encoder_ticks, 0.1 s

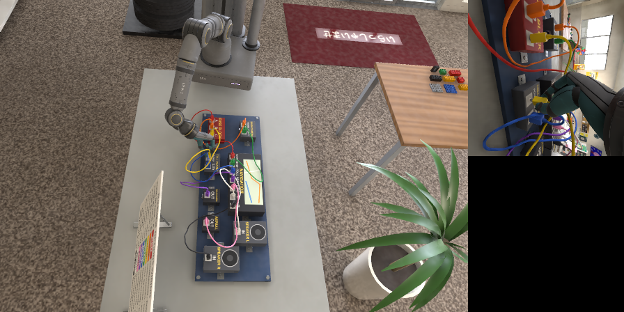R joints 15 53 4 83 -124 -62 2, 560 46 72, 52 28 -81, -46 89 0, 3, tips 13 29 104, 13 50 105, 5 38 53. Torso joints 580. Base. Camera 1234 108 1184, -52 3 -85, -11 99 11
2214,2655,2093,2989,638,1346,2068,3,13,29,104,13,50,105,5,38,53,580,0,0,2048

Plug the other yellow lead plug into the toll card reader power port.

2214,2663,2093,2986,640,1349,2063,0,14,41,100,15,39,101,5,38,53,580,0,0,2048
